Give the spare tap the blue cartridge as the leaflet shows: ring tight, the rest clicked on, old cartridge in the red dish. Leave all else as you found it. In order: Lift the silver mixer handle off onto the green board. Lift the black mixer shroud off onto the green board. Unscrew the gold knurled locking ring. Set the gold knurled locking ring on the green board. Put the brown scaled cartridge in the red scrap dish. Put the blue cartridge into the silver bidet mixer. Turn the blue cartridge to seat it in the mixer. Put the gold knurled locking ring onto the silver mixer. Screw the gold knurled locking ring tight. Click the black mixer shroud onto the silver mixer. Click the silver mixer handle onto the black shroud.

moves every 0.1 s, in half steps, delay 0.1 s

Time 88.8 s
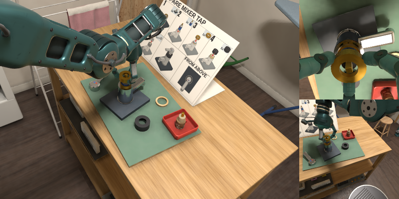C548 R494660421500600500600500498043t500469652i525515652m475515652e478594364

R501520498i483488492m518489492
Ri483488492m518489492
Ri483488492m518489492
R500500500i483488492m518489492
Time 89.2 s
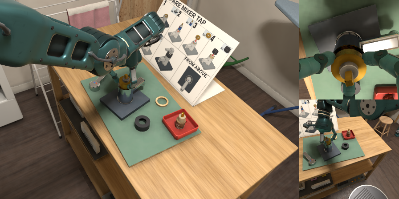C548 R495665420500600500600500498043t500469652i525515652m475515652e478593365

Ri483488492m518489492
Ri483488492m518489492
R500500500500506500500i483488492m518489492
R500500500500516500500i483488492m518489492
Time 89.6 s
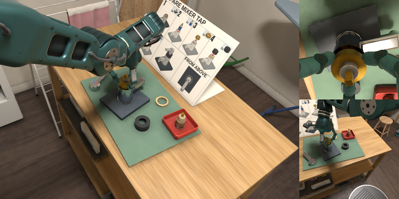C548 R494665420500600500600500498043t500469652i525515652m475515652e478593365

R500500500500542500500i483488492m518489492
R500500500500578500500i483488493m518489492
R498500499500604500500i483488493
R498500499501614498500i483488493
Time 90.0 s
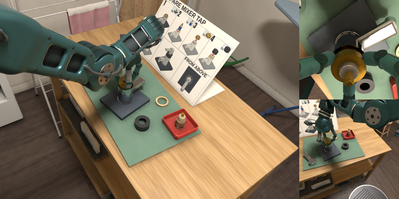C548 R495665420500600499591500459043t500469652i525515652m475515652e476599360

R498500499500616500500i483488492m518489492
R498502499500616500500i483488492m518489492
R497502497501616498500i483488492m518489492
R497500497501616498500i483488492m518489492
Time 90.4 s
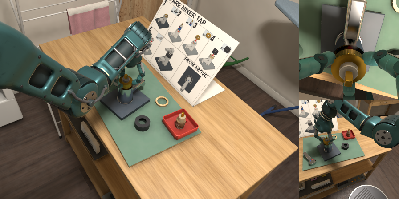C548 R494665420500600499531499405043t500469652i525515652m475515652e468609348

R496500499502590501500i483488492m518489492
R498500499502546501500i483487492m517489492
R498500499i483487492m517489492
Ri483487492m518489492
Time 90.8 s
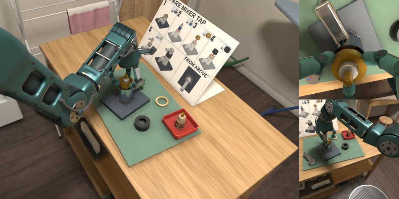C548 R494665420499600501480501402043t500469652i525515652m475514652e462613344

Ri483487492m518489492
Rt500508498i491493497m509494497
R498500499498496499500t500499500i499500500m500500501
Ri501500500m499500500
Rt500499500i501501500m499501500
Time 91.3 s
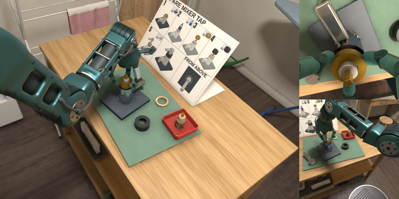C548 R494665420500600500482500402045t500468652i526515653m474515653e462613344

R500492500500492500500t500498499i501501499m498501499
R502474501500482500500t500498500i502501500m498501500
R503468503500480500500t500497500i502501500m497502500
R501480503500488500500t500498500i503502500m497502500
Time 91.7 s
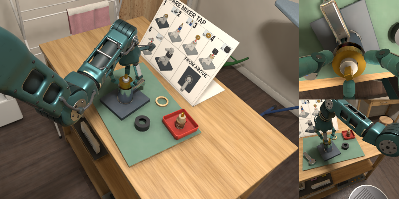C548 R494662420500600500490500401049t500466652i528516653m472516653e462613344

Rt500499500m497502500
hold
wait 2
Rt500508501i492496500m507496500
hold
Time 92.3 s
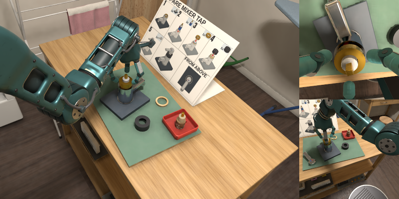C548 R494660421500600500493500400055t500464652i531518653m469518653e463612345

Rt500507500
hold
hold
hold
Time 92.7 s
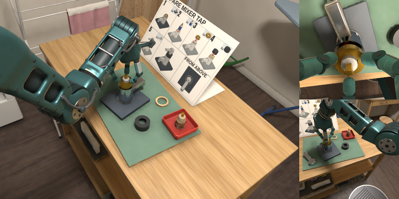C548 R494660421500600500493500400038t500473652i524514653m476514653e463612345

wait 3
R501502498500468500500
R501502498500432500500
R502500501500406500500
R504500501500392500500
